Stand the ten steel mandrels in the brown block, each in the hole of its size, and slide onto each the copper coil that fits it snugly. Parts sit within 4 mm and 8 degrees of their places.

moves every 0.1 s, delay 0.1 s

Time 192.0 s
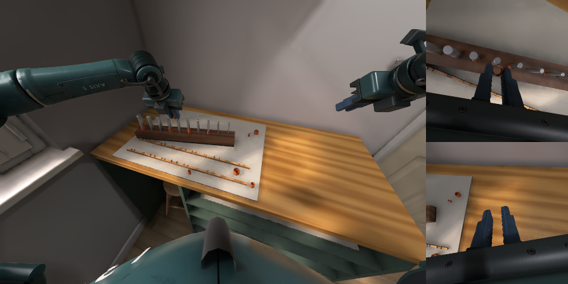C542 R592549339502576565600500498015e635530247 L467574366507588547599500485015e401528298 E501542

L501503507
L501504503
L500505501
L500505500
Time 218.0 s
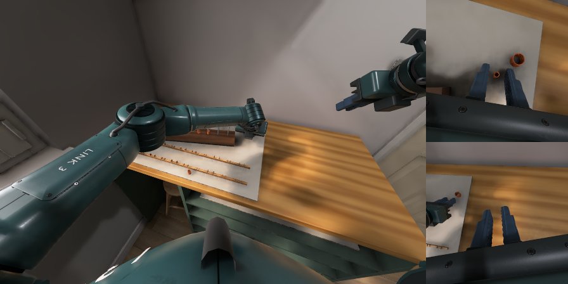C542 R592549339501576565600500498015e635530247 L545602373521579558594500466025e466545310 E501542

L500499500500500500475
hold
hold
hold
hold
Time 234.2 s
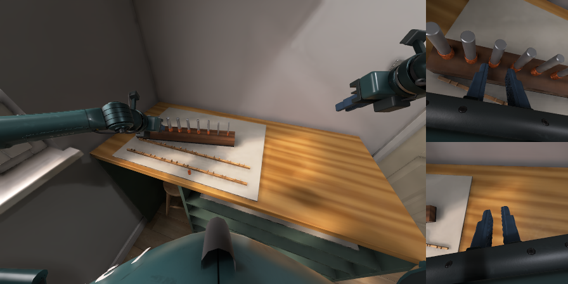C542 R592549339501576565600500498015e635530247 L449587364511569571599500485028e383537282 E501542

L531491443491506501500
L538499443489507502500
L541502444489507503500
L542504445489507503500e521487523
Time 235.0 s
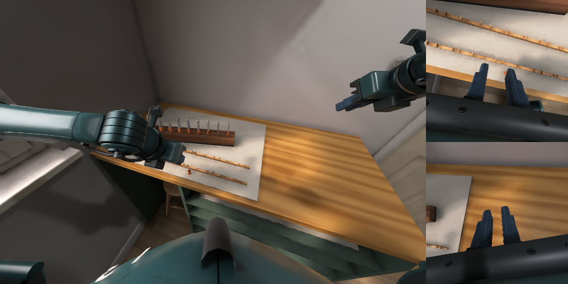C542 R592549339502576565600500498015e635530247 L476586321516586548595500468028e391528289 E501542

L513515493497502501500
L505510500
hold
hold
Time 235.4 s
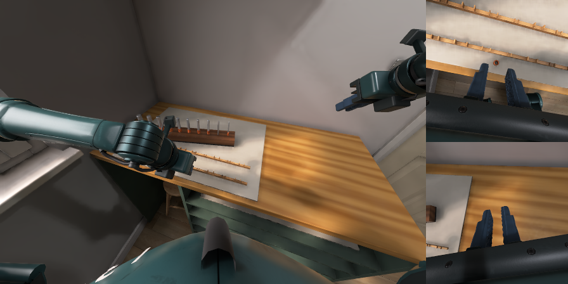C542 R592549339502576565600500498015e635530247 L481591317516588544594500466028e397530295 E501542

L500500500
L500501500
L501507502
L502513505
L503517507
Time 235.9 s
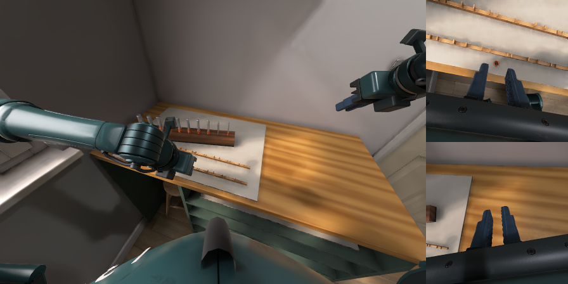C542 R592549339501576565600500498015e635530247 L481592318516588544594500466028e398530296 E501542

L503518508
L503517507
L503515507e504505504
L502510505
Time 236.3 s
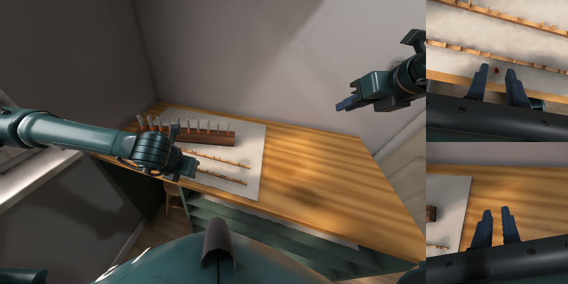C542 R592549339502576565600500498015e635530247 L483600321516588544594499466028e400535298 E501542

L501507503
hold
hold
hold
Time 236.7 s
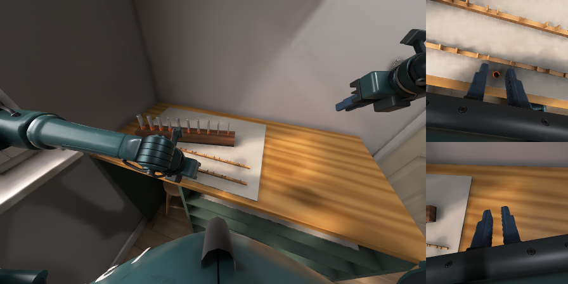C542 R592549339501576565600500498015e635530247 L483602322516588544594500466028e400536298 E501542

L500500500500500500472
hold
hold
hold
hold
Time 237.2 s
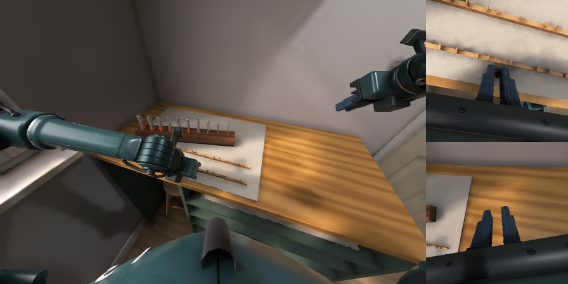C542 R592549339501576565600500498015e635530247 L483602322516588544594500466010e400536298 E501542

hold
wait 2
L501489501
L503477504500499500500
L511467514500497500500
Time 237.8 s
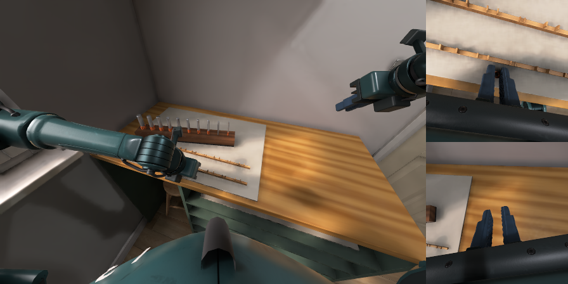C542 R592549339502576565600500498015e635530247 L483601322516588544594500466009e400535298 E501542

L520463526500495500500
L528464537500493500500e532477515
L532467543500492500500
L534468545500492500500
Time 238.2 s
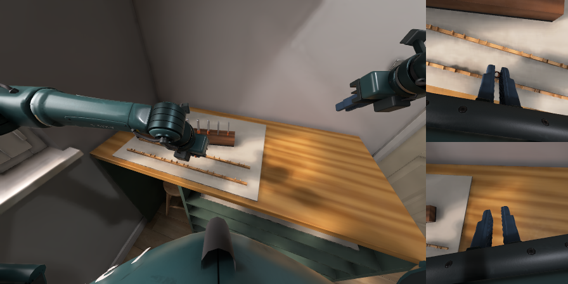C542 R592549339502576565600500498015e635530247 L492585334512588545596500474009e413525304 E501542

L532471544500492500500
L528478541500494500500
L522486537501495500500
L514495528501497499500
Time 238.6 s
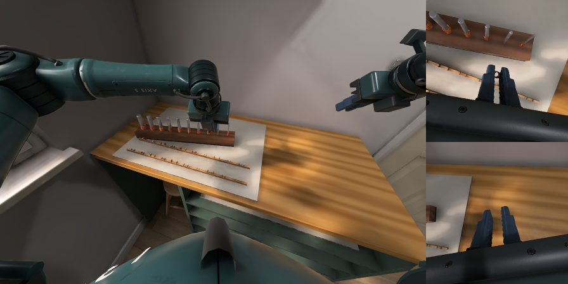C542 R592549339502576565600500498015e635530247 L505574352507589545599500484009e429522309 E501542

L507502520
L502504511
L500502504
hold
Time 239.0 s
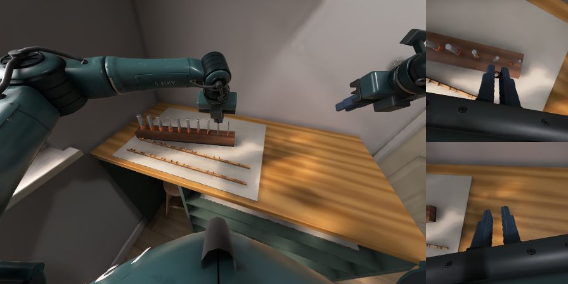C542 R592549339502576565600500498015e635530247 L508574359507588546599499485009e432524309 E501542

hold
L500500506
L500500512
L500501514
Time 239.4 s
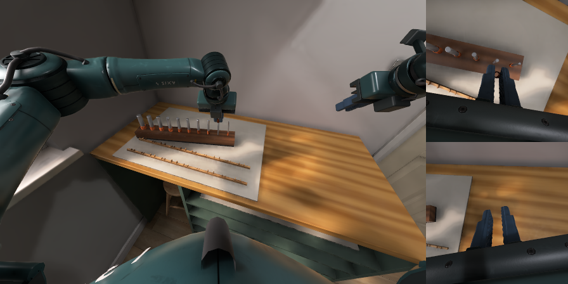C542 R592549339502576565600500498015e635530247 L508574361507588546599500485009e433524310 E501542

L500502513
L501503509500499500500
L501503506
L500503503
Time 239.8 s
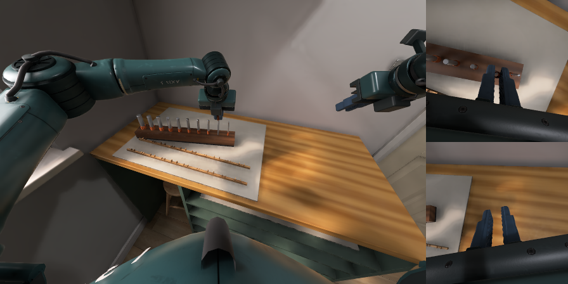C542 R592549339502576565600500498015e635530247 L508575365507588546599500486009e435525310 E501542

L500504502
L500505501
L500507500
L500508499
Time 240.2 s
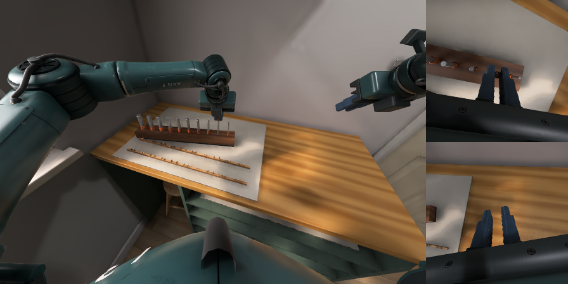C542 R592549339501576565600500498015e635530247 L508577366507588546599500486009e435526310 E501542

L499511499
L499512500
hold
hold
L499505500
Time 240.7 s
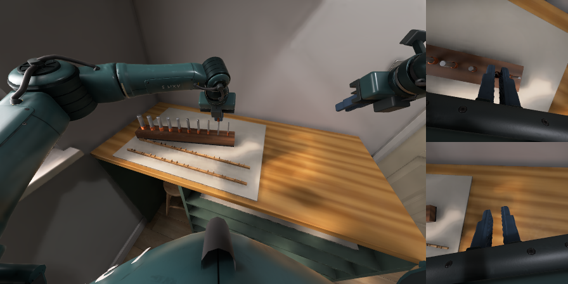C542 R592549339501576565600500498015e635530247 L509577366508587548599499486009e434527311 E501542

L499499500
L499497500
L499498500
L499501500
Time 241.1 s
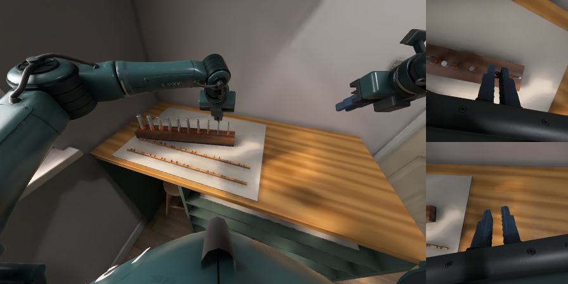C542 R592549339501576565600500498015e635530247 L508576366507588546599500486009e435526310 E501542

L499505500
L500508500
L500510500
L500511500
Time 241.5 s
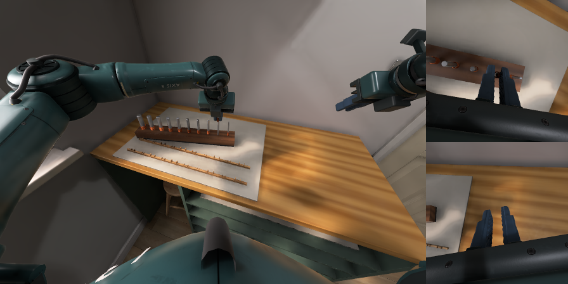C542 R592549339501576565600500498015e635530247 L508577366507588547599499486009e434527311 E501542

hold
hold
L499504500
L499499500
L500497501
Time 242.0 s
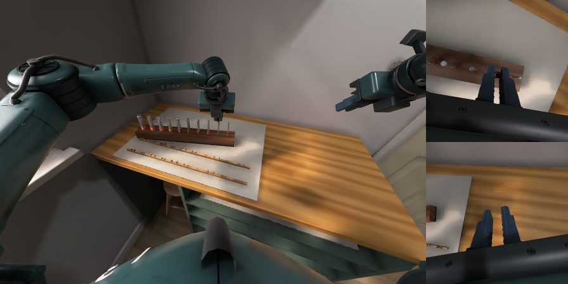C542 R592549339501576565600500498015e635530247 L508577366507588547599499486009e434526310 E501542

L502498501
L502501501
L501505501
L499508501
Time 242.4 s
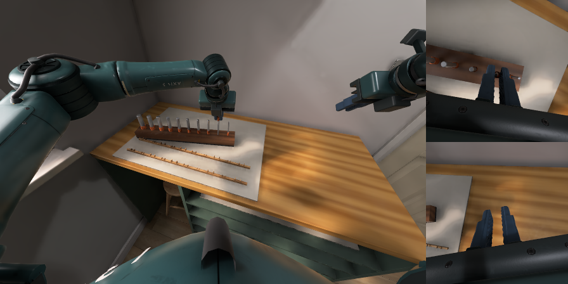C542 R592549339501576565600500498015e635530247 L509576366507588546599500486009e435526310 E501542

L499510500
L499511499
hold
hold
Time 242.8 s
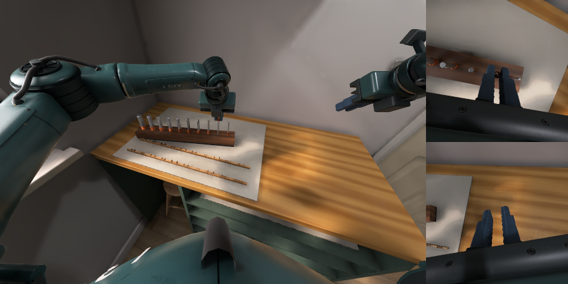C542 R592549339502576565600500498015e635530247 L508577366507588548599499486009e435527311 E501542

hold
L500504500
L500499500
L500497499
L499498497
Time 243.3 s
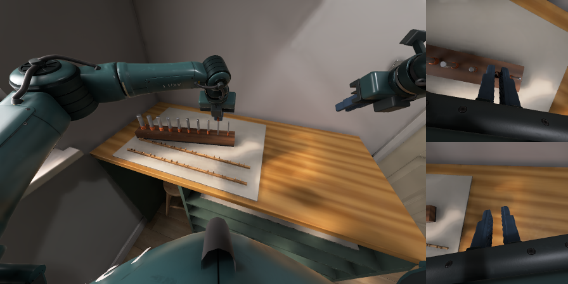C542 R592549339502576565600500498015e635530247 L508577366507588546599500486009e435526310 E501542

L499501497
L500505499e501498500
L500508500
L500510500
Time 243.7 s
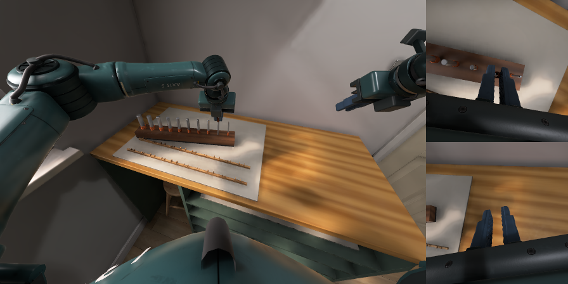C542 R592549339502576565600500498015e635530247 L508577365507588547599499486009e435526310 E501542

L499511500
hold
L499511499
hold
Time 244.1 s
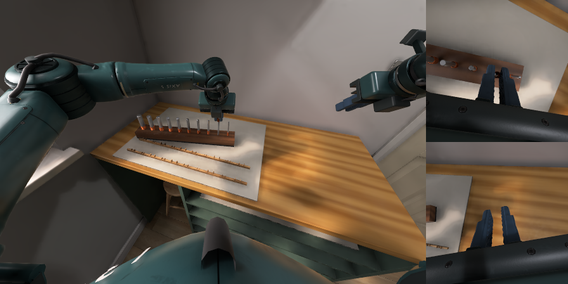C542 R592549339501576565600500498015e635530247 L508577366508587548599499486009e434526311 E501542

L499510500
L499504500
L499499500
L501497501
L502498501
